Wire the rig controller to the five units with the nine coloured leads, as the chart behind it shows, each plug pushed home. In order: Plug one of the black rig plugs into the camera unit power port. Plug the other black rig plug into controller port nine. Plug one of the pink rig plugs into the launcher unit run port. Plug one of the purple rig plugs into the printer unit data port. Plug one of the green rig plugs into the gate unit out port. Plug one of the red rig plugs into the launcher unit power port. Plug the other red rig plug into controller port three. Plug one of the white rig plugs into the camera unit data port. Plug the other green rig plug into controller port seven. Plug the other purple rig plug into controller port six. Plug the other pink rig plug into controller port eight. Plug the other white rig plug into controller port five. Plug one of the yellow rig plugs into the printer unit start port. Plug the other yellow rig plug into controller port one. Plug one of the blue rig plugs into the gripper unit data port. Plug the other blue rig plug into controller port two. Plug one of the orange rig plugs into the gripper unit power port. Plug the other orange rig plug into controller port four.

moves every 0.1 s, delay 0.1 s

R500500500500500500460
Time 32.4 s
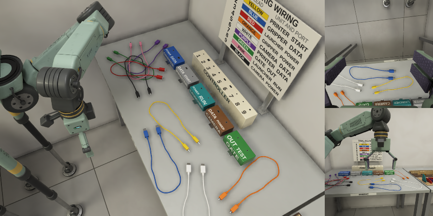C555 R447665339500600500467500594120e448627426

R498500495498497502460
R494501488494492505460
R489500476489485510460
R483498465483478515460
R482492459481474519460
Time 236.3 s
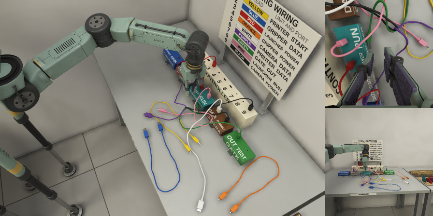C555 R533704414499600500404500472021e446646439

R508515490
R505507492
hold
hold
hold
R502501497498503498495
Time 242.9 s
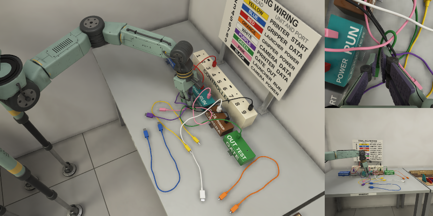C555 R532715409518596481429499429012e436657451

hold
hold
hold
R499497501
R498493502500500500504
R497487503502500502500
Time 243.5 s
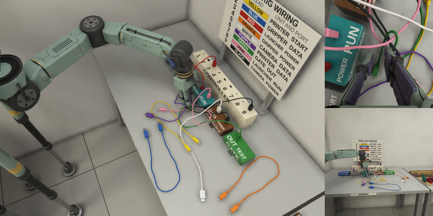C555 R532715409518596481430499429022e436657451

R496485503506500506500
R497489502512500512500
R497494503517500517500e532476465
R498497502516500516500
R498497501513500512500
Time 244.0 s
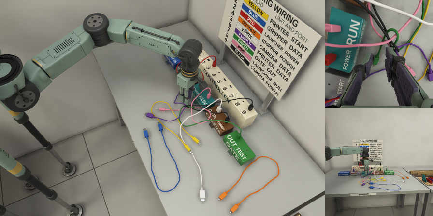C555 R530710411501600498430499429026e443649444

hold
R499500500503500502500
R500500501
hold
hold
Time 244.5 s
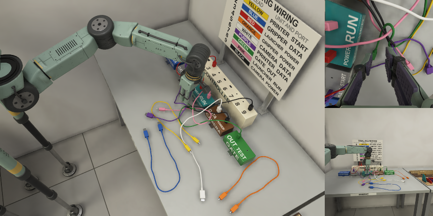C555 R530709411493600507430500429026e449646436

hold
R500504502501507502500
R501509504503515503500
R502516506505521504500
R501519506505522504500
R500521504504516502500e503506498
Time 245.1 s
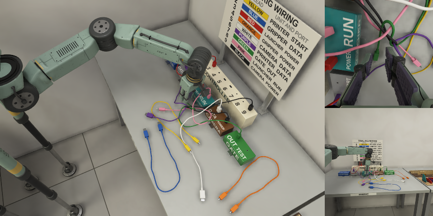C555 R530712412491599512419500442026e450648435

R500518501e501504500
R500513500
R501509500
R500505500
R500502500500500500474
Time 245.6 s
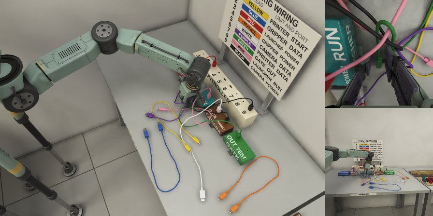C555 R530721413491598517411500454026e451651434

hold
hold
hold
hold
hold
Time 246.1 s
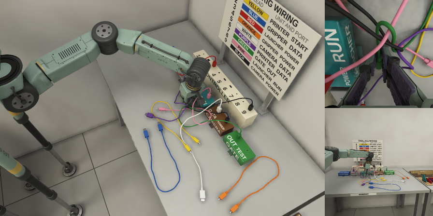C555 R530721413491598517411500454012e451651434

hold
hold
R500499501
R501490499
R501479498
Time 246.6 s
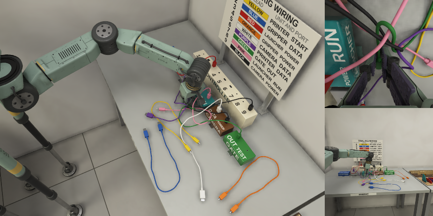C555 R530721413491598517411500454011e451651434

R501473496
R501474497
R501484498
hold
hold
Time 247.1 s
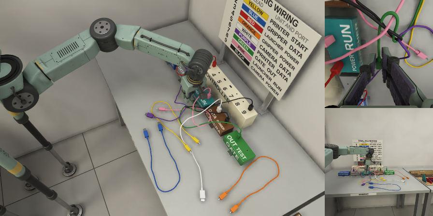C555 R531710412491598517411500454011e451647433

hold
R501491499498499499500e497493501
R502480498495498498500
R504467498492498496500
R505461498489497495500
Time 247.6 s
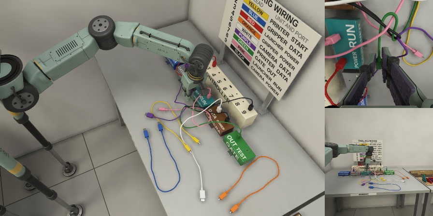C555 R531705412493599512412500453011e451644433

R510458499485494492500
R515460499482492489500e486493513
R524464502477489484500e485501518
R530470503473487481500e484511522
R535480504473486479500
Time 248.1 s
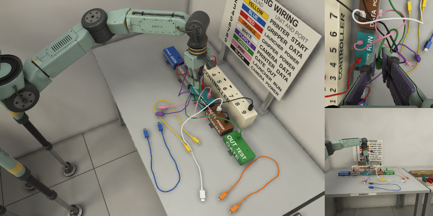C555 R539685411513598482419500441011e445641439

R540486503474485477500
R541495500478487478500
R542501499480488479500
R541505498483488480500e495534508
R540506498484488480500
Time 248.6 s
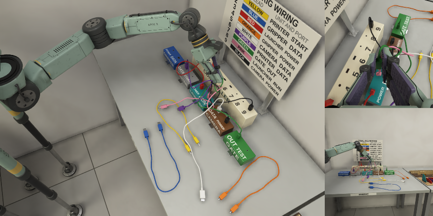C555 R559680412552572454434499425011e440655447

R539509498486490481500
R536513497489492484500
R530517498494494489500
R523518498497497494500
R517517499
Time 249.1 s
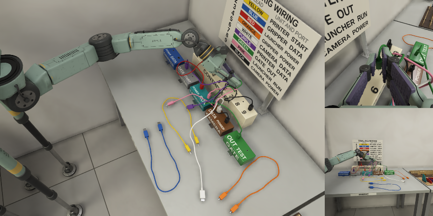C555 R577686412574547452446500416011e442672446

R511515499
R506508500
hold
hold
hold
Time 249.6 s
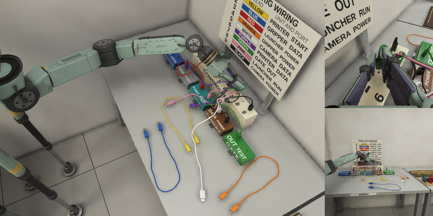C555 R581691412575546452446500416011e446675441

R500504500
R499507501
R500510501
R500509501e498502501
R500509500
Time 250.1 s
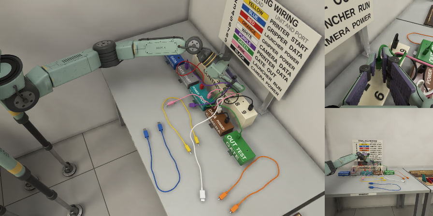C555 R581693412575546452446500416011e445677441

R501511500
R501513500500499500500
R501514500
R501516500
R501518500
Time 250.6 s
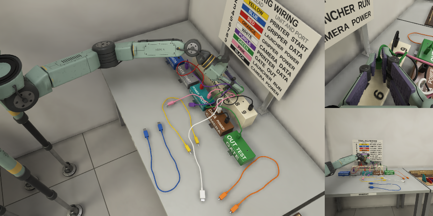C555 R580695412576544452447500415011e444678442

R501516500
R501514500
R502508499
R502502499
R501501500
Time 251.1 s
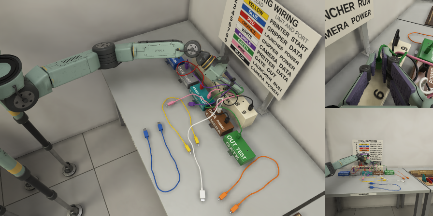C555 R580696412576544452447500415011e444679442

R501501500
hold
hold
hold
R501505500
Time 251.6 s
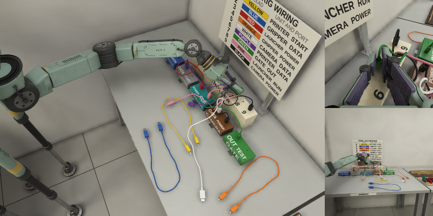C555 R581696412575545452446500416011e445679442

R501509500
R501514500
R501518500
hold
hold
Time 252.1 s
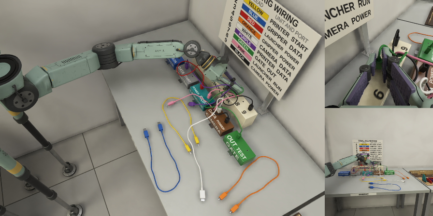C555 R580696412576543452447500415011e444680442

hold
hold
R502509499
R502502499
R501500500
R501500500
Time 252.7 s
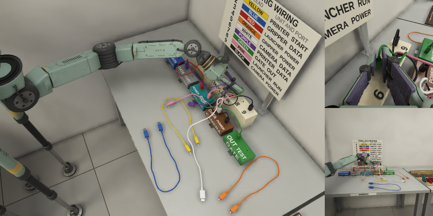C555 R581696412575545452446500416011e444679442

hold
hold
R501500500500500500512
hold
hold
hold
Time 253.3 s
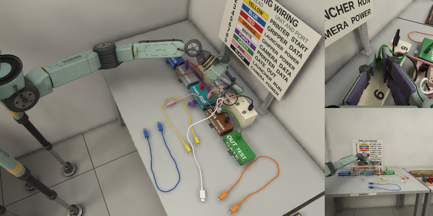C555 R581696412575545452446500416014e445679441

hold
hold
hold
hold
R497498501e497497504
R493494504e492494509
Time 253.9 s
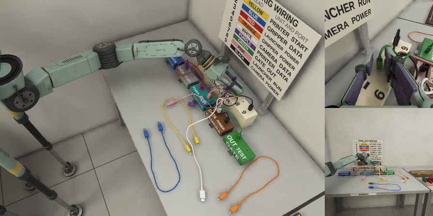C555 R581696412575545452446500416023e445679441

R487488508
R481484512
R473480514501502502500
R463477513503504504500
R455476509505506507500
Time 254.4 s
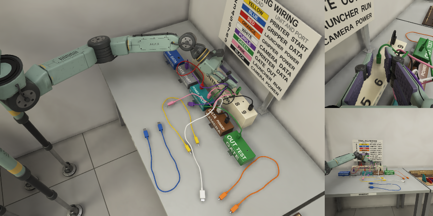C555 R573690416575546452446500416023e438676449

R451477506507508509500e474475521
R447477505508512511511e478470517
R445478503510517513500
R447483499514525514500
R453489494518536515500
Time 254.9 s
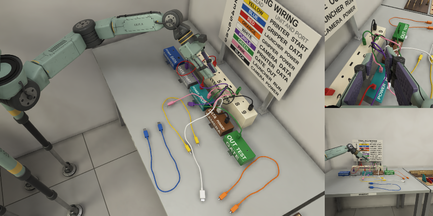C555 R548678420558563448433501426028e425663459

R460496489521543514500e532466475
R463498487522546511500e532467472
R463498486524547507500e526470474
R463499486524547503500e516476481
R465501486523547499500e505476489
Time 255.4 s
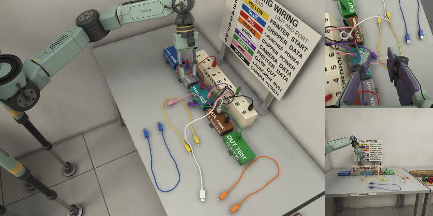C555 R526675415507589455401502488034e436648449

R466501487521548496500e497473495
R472502490516549495500e495480498
R482502494509549496500e500491497
R491503495504552498500e502490494
R496504496502553499500e504493493
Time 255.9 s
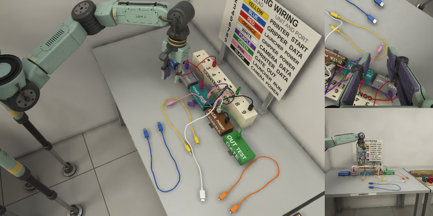C555 R511676409490599488425500567034e436638447

R497503496501551499500e507499494
R498504497500551499500e503497496
R499503497500551500500e501491495
R498503497500552500500
R499503497500551499500e501504501
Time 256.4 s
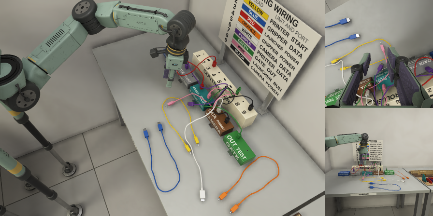C555 R510678408487599501508500600034e437635444

R499504497499552499500
R499503497499551500500e496499503
R499503497499551500500e494492502
R500503497500551500500
R501504497500552500500e496504505
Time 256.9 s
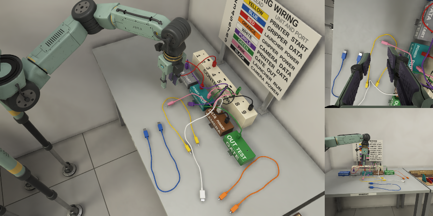C555 R509680406494599509584500554034e436635445

R503506497501552500500e497507505
R505507498503552500500e498506504
R507509497505552499500e498509505
R509512498506552497500e498510506
R510513499506550496500e494511509
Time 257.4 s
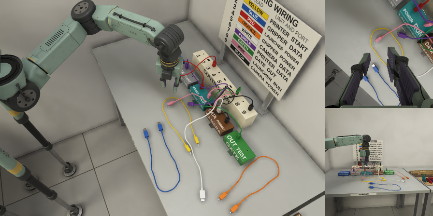C555 R511683405506599514594500466034e435638447

R510513499506551494500e489513513
R508511500505545494500e487514514
R506509500504537494500e487514513
R504506500502525496500e491511509
R502503500501512498500e495506505
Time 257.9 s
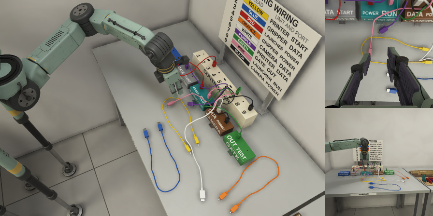C555 R516689404525596511540500408034e430645453

hold
hold
hold
R506506499505504501496
R513514498511509502500
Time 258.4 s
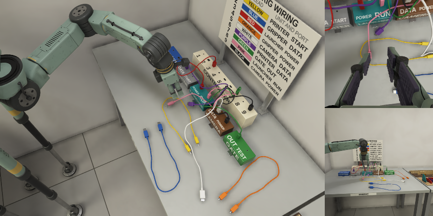C555 R516689404528595509530500405034e429646454

R520523496520514502500
R524530496525518502500
R527532497528520500500e530494471
R526532497527520499500e525496474
R521527497523517497500
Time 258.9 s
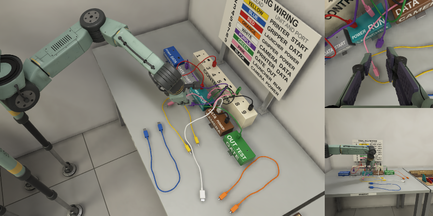C555 R528703403532587537502538408030e441644444

R515520498517512497500
R508510500510507498500
hold
R500500500
hold
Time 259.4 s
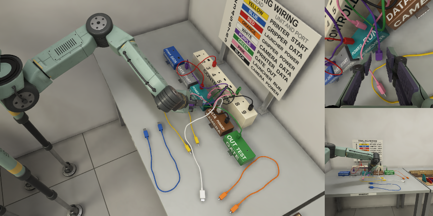C555 R533710402540577549490557418030e448644437

R500501500
R503505503
R505510506
R508516510501499500500
R508518511
R507515509501499500500
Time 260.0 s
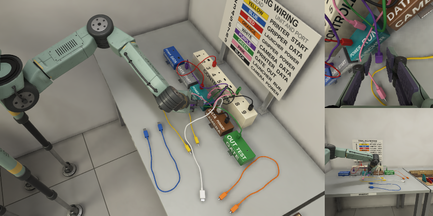C555 R535714404540577549491557418030e448647437

R505509506
R502504503
R501502502500500499470
hold
hold
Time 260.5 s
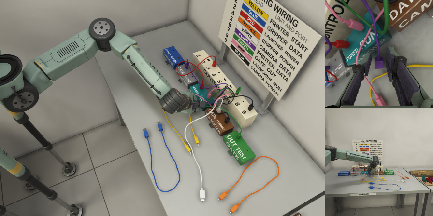C555 R537718407540577550491557419028e449649437

hold
hold
hold
hold
hold
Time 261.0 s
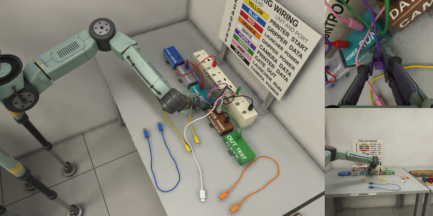C555 R537718407540577550492558419017e449650437

R500498500
R499493499
R497485498499499500500
R494475498491495500500
R491468498483491499500e484488515
